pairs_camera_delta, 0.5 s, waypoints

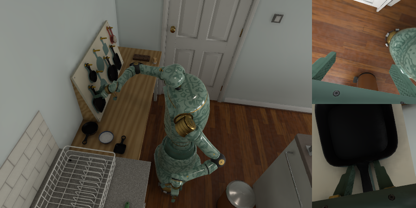R -461 -72 1704, -84 26 48, -15 73 -67, 38. L 119 606 1520, -6 67 74, 10 -73 68, 110. Base. Camera 2218, 4 -68 -73

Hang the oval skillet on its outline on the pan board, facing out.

R: position x=+77 y=-42 z=+16 rotation rx=-0.6 ry=+1.9 rz=-1.0 grip=+5 | L: position x=+0 y=+0 z=+0 | base forward=+0 left=+0 turn_left=+0.0
